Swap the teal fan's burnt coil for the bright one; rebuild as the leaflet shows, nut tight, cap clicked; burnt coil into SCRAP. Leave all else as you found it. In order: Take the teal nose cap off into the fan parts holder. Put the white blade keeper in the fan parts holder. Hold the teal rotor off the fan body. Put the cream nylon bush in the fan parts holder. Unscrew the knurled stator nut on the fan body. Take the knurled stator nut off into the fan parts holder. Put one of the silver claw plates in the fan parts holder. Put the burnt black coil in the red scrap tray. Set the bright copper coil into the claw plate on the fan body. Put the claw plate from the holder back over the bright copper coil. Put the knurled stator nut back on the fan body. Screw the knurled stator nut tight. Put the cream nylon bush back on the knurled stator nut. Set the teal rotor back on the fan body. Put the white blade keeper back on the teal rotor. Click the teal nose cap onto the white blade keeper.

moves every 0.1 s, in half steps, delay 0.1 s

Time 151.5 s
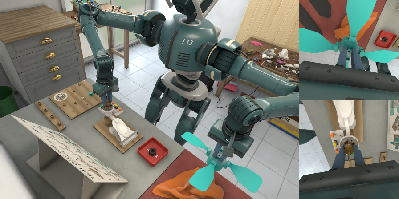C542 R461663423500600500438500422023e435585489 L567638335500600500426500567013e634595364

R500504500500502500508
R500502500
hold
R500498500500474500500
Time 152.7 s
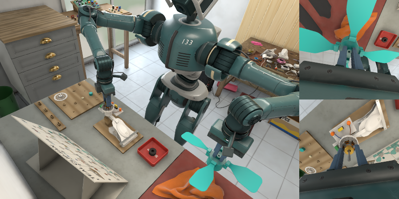C542 R461663423500600500565500424031e434588490 L567638335500600500426500567013e634595364

R500500500500388500500e500502500
R500500500499388502500
R500498500499388502500
R500498500500390500500
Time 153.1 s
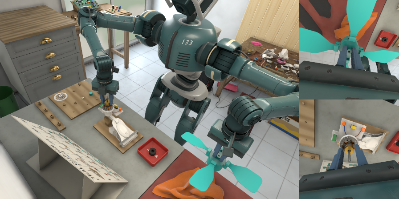C542 R461663423500600500599500487031e434588490 L567638335500600500426500567013e634595364

R500500500500388500500
R500500500500388500500e499502502
R500500500500390500500
R500500500499390502500
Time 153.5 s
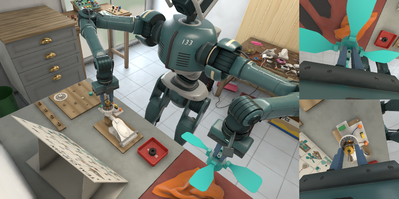C542 R461663423500600500569500572031e434590490 L567638335500600500426500567013e634595364

R500500500499388502500
R500500500500388500500e500500500
R500500500500388500500
R500498500500390500500
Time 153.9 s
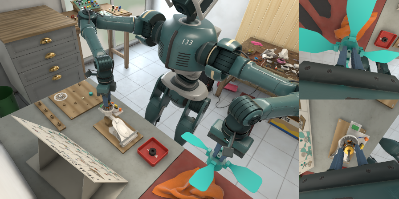C542 R461663423500600500493500600031e434591490 L567638335500600500426500567013e634595364

R502500501500390500500
R500500500500388500500e499504502
R500500500500388500500
R500498500499388502500
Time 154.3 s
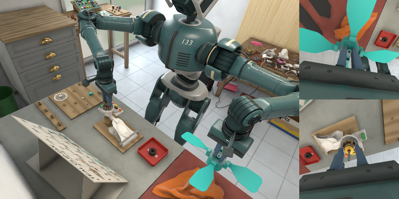C542 R461663423500600500429500570031e433592490 L567638335500600500426500567013e634595364

R500498500499388502500e500500500
R500500500500414500500
R500500500500458500500
hold
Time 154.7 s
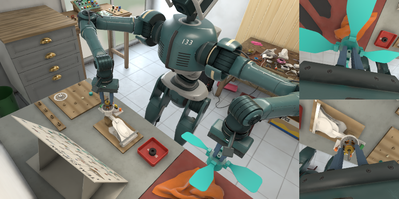C542 R461663423500600500400500498031e433593491 L567638335500600500426500567013e634595364

hold
R500500500500500500469
hold
hold
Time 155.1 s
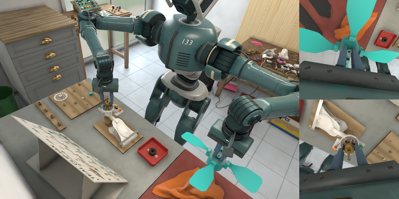C542 R461663423500600500400500496027e433593491 L567638335500600500426500567013e634595364

hold
R500500500500508500500
R500500500500546500500
R500500500501588498500
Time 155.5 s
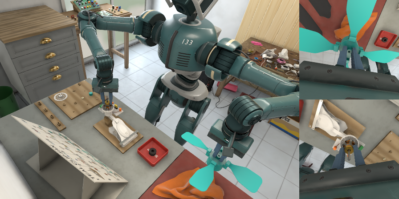C542 R461663423500600500400500499024e433593491 L567638335500600500426500567013e634595364

R500500500501608498500e501492498
R500500500500612500500
R500500500500612500500
R500500500501610498500
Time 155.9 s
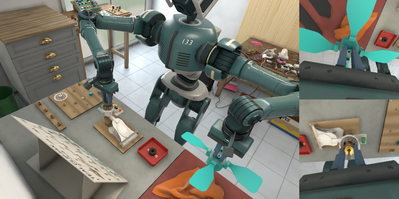C542 R461663423499600500432500573024e433592490 L567638335500600500426500567013e634595364

R500500500501610498500e503490497
R500500500500612500500
R500500500500612500500
R500500500500612500500
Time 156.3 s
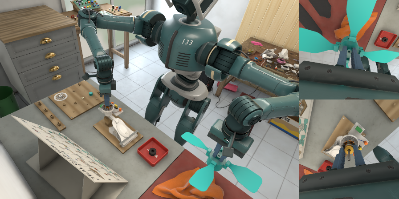C542 R461663423500600500498500600024e434590490 L567638335500600500426500567013e634595364

R500500500500612500500
R500500500501612498500e503490497
R500500500501612498500
R500500500501610498500
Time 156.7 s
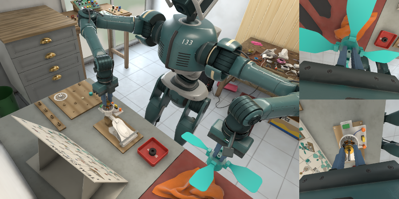C542 R461663423500600500580500561024e434589490 L567638335500600500426500567013e634595364

R499500502501612498500
R499500502501612498500
R500500500501612498500
R500500500501612498500e503490497
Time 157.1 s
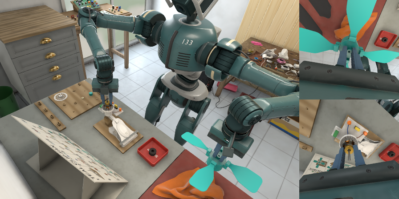C542 R461663423500600500600500492024e434589490 L567638335500600500426500567013e634595364

R500500500501612498500
R500500500501610498500
R500500500500610500500
R500500500500612500500e503488500
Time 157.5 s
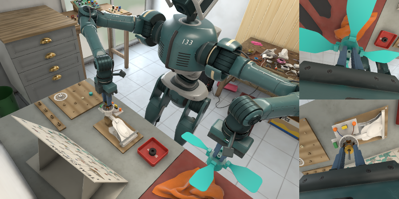C542 R461663423500600500553500415024e435587489 L567638335500600500426500567013e634595364

R500500500501612498500
R500500500501612498500
R500500500500612500500
R500500500500602500500
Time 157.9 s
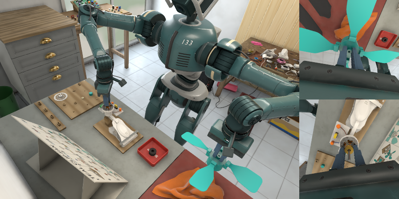C542 R461663423500600500482500402024e435585489 L567638335500600500426500567013e634595364

R500500500500564500500e503490497
R500500500500524500500
hold
hold
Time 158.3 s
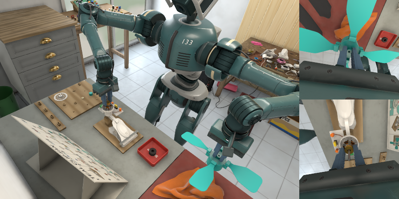C542 R461663423500600500438500422024e435584489 L567638335500600500426500568013e634595364

R500500500500500500510
R500500500500500500507
hold
hold
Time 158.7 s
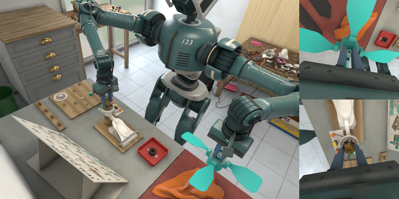C542 R461663423500600500438500422033e435584489 L567638335500600500426500567013e634595364

R500500500500492500500
R500500500500454500500
R500500500500412500500
R500500500500394500500
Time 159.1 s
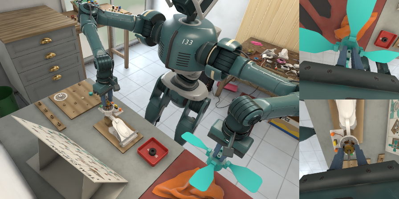C542 R461663423500600500458500409031e435585489 L567638335500600500426500567013e634595364

R500500500500390500500e499506502
R500500500499388502500
R500500500499388502500
R500500500500388500500
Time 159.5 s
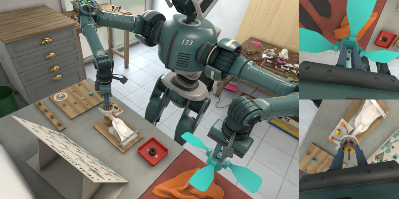C542 R461663423500600500538500407031e435587489 L567638335500600500426500567013e634595364

R500500500500388500500e497504503
R499502502500390500500
R500500500500388500500
R500500500498388499500e500504500
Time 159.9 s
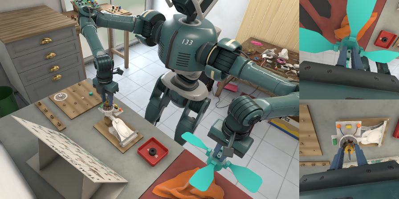C542 R461663423500600500590500457031e434588489 L567638335500600500426500567013e634595364

R500500500497388500500
R500500500499390502500
R500500500500388500500
R500500500500390500500
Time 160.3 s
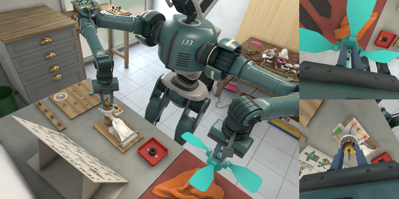C542 R461663423500600500593500538031e434589490 L567638335500600500426500567013e634595364

R500500500499390502500e500500500
R502500501499388502500
R500500500500388500500
R500500500500388500500
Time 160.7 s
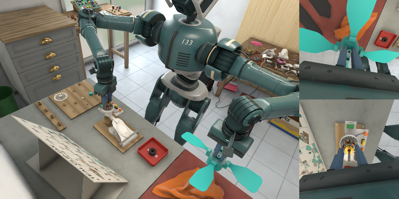C542 R461663423500600500525500597031e434591490 L567638335500600500426500567013e634595364

R500500500500388500500e500502500
R500500500500388500500
R500500500500388500500
R500500500500390500500
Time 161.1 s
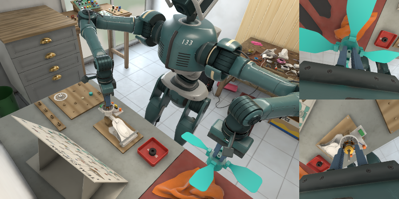C542 R461663423500600500445500583031e433592490 L567638335500600500426500567013e634595364

R500500500499390502500e500500500
R500500500499388502500
R500500500500394500500
R500500500500434500500
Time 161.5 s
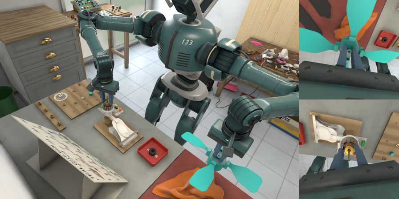C542 R461663423500600500401500516031e433593490 L567638335500600500426500567013e634595364

R500500500
hold
hold
R500500500500500500469
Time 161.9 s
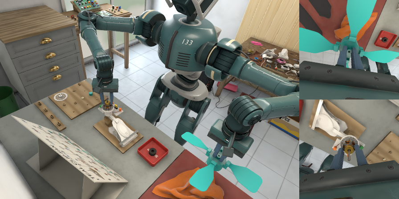C542 R461663423500600500400500497031e433593491 L567638335500600500426500567013e634595364

hold
hold
hold
R500500500500526500500
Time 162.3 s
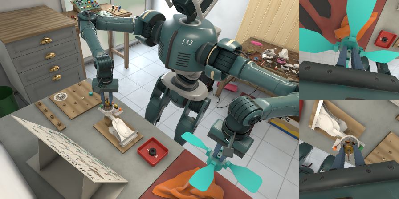C542 R461663423500600500400500496024e433593491 L567638335500600500426500567013e634595364

R500500500501570498500e501492498
R500500500501600498500
R500500500500610500500
R500500500500612500500
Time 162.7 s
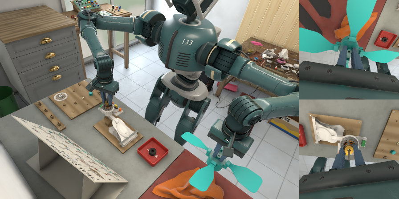C542 R461663423500600500413500549023e433592490 L567638335500600500426500567013e634595364

R500500500500612500500e501494498
R500500500501612498500
R500500500501612498500
R500500500500610500500e501494498
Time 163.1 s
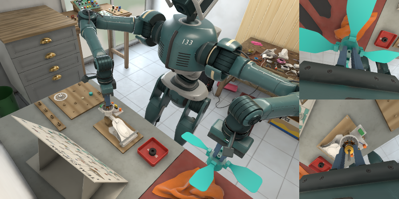C542 R461663423500600500488500599023e434592490 L567638335500600500426500567013e634595364

R500500500500610500500
R500500500500612500500
R500500500501612498500e503490497
R500500500501612498500
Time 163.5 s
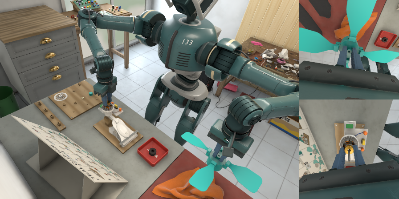C542 R461663423500600500565500576023e434590490 L567638335500600500426500567013e634595364

R500500500501612498500
R500500500501612498500
R500500500501612498500
R500500500501612498500
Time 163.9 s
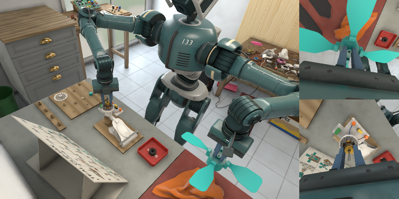C542 R461663423500600500600500503023e434589490 L567638335500600500426500567013e634595364

R500500500501610498500e503492497
R500500500501612498500
R500500500500612500500
R500500500500612500500e502488501
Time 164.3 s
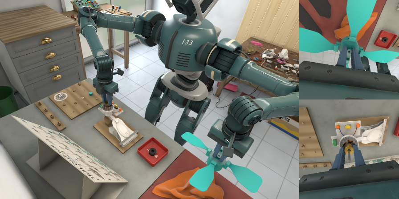C542 R461663423500600500569500428023e434588489 L567638335500600500426500567013e634595364

R500500500500612500500
R500500500500612500500
R500500500500612500500
R500500500501610498500
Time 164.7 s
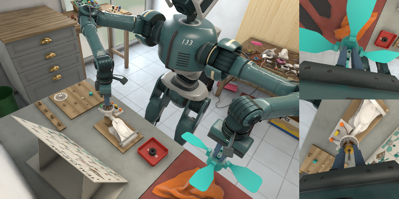C542 R461663423500600500493500400023e435586489 L567638335500600500426500567013e634595364

R500500500501610498500e503486500
R500500500500588500500
R500500500500544500500
hold
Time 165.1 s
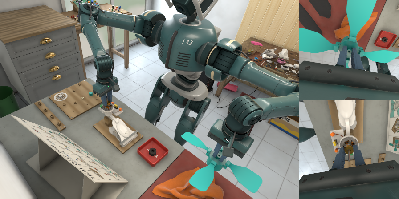C542 R461663423500600500438500422023e435584489 L567638335500600500426500567013e634595364

hold
R500500500500500500510
R500500500500500500508
hold
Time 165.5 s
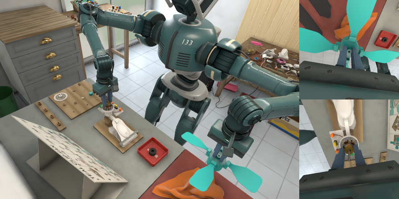C542 R461663423500600500437500422030e435584489 L567638335500600500426500567013e634595364

hold
R500500500500492500500
R500500500500454500500
R499500502500412500500
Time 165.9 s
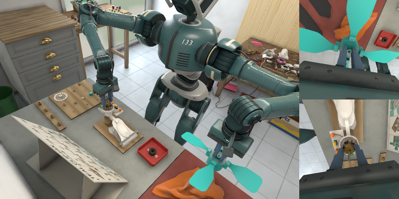C542 R461663423500600500443500418031e435584489 L567638335500600500426500567013e634595364

R499500502500392500500
R500500500500388500500e497504503
R500500500499390502500
R501500498499390502500
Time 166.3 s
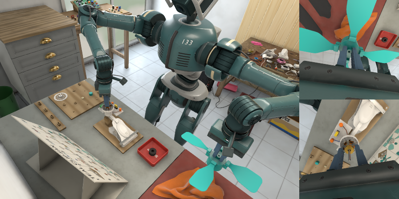C542 R461663423500600500518500402031e435586489 L567638335500600500426500567013e634595364

R500502500500388500500
R500500500500388500500
R500500500500390500500e499502502
R500500500497390500500
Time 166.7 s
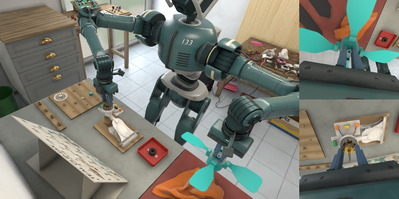C542 R461663423500600500590500456031e434588489 L567638335500600500426500567013e634595364

R500500500497388500500
R500500500500388500500
R500500500500388500500e500500500
R500500500499388502500
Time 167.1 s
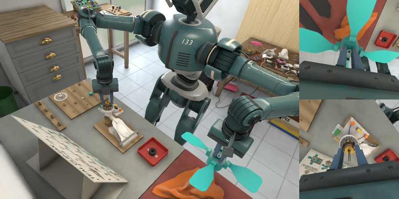C542 R461663423500600500593500538031e434590490 L567638335500600500426500567013e634595364

R500500500499388502500
R500500500500388500500
R500500500500390500500
R500500500500390500500e499504502
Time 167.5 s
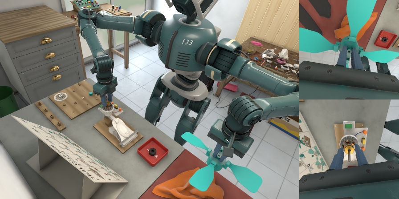C542 R461663423500600500544500590031e434591490 L567638335500600500426500567013e634595364

R500500500500388500500
R500500500499388502500
R500500500499390502500e500500500
R500500500500388500500
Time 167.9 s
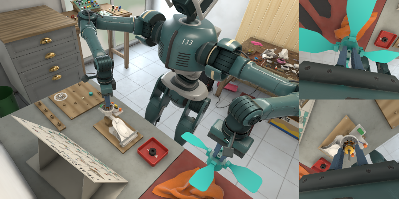C542 R461663423500600500463500593031e433592490 L567638335500600500426500567013e634595364

R500500500500388500500
R500500500500388500500
R500500500499390502500e500500500
R500500500499396502500
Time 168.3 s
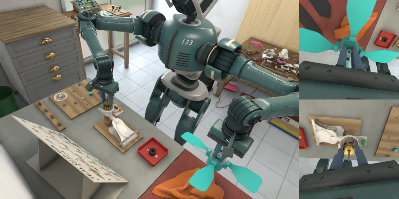C542 R461663423500600500403500526031e433593490 L567638335500600500426500567013e634595364

R500500500500434500500
R502500501501476498500
R500500500
R500500500
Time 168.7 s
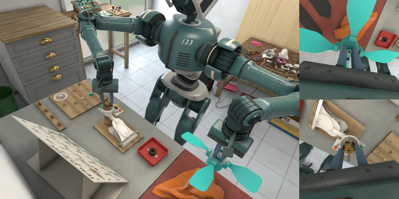C542 R461663423500600500400500496031e433593490 L567638335500600500426500567013e634595364

R500500500499500502469
hold
hold
hold
